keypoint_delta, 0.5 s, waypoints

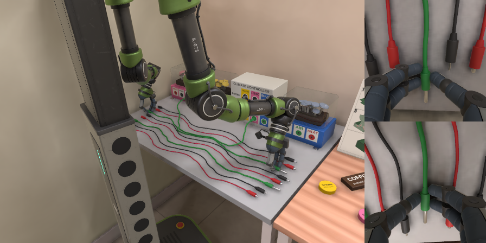R 296 684 807, 4 100 0, 67 -3 74, 10, tips 0 -14 146, 12 13 146, -12 13 147. L -263 684 1388, 1 100 5, -78 4 -63, 10, tips 0 15 145, 12 -13 146, -12 -12 147. Base. Camera 701, -5 49 87, 100 10 0

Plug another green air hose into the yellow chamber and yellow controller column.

R500502500508500509495501494t500522489i500484492m500483492 L501502500508500508492500494t500478489i500517493m500518492 B500500500
